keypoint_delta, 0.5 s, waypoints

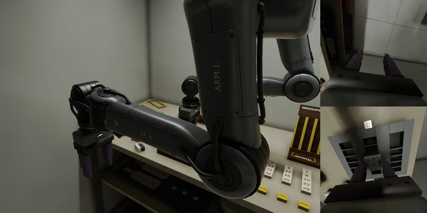R 122 425 806, 0 100 1, -58 1 -82, 44. L -177 368 499, 0 100 0, -58 0 -81, 60. Base. Camera 500, 0 35 94, 100 1 0

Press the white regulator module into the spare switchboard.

R500529500494499492506499508 L500500500
